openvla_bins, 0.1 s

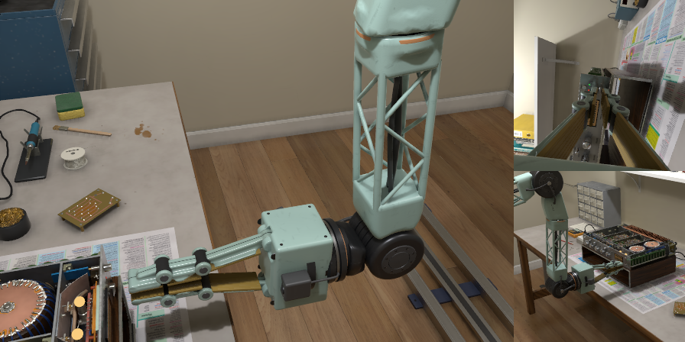R -143 149 630, -97 15 -20, 1 82 58, 10. Camera 615, -1 -82 -58

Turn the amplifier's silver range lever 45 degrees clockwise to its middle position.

124 129 127 128 128 128 15
